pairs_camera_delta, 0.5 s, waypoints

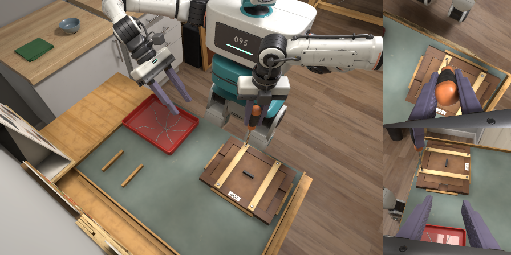R -33 -72 761, 55 75 36, -59 66 -46, 54. L 192 -22 767, 3 59 81, 100 2 -5, 29. Base. Camera 798, -2 -59 -81

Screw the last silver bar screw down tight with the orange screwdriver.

R: position x=+0 y=+0 z=+0 | L: position x=+1 y=+4 z=+5 rotation rx=-0.9 ry=-18.0 rz=-23.8 grip=-29 | base forward=+0 left=+0 turn_left=+0.0
